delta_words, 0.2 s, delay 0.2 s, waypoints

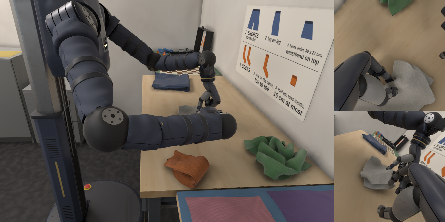R 146 414 704, -1 87 50, -1 -50 87, 30, tips 15 16 124, 15 78 125, 6 44 74, -10 40 66, -21 39 60. L 167 422 846, -47 88 -7, -87 -45 17, 0, tips 15 -32 124, 17 -49 125, 6 -44 63, -10 -41 57, -22 -41 52. Base. Camera 624, 2 45 89, 100 -4 0

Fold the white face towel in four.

R right 0 close 1t500500500i500500500m500499499r500500500l500500500 L up 11 tipaway 1 tipleft 10t503469487i506529483m500500500r500499499l500499499 B500500501
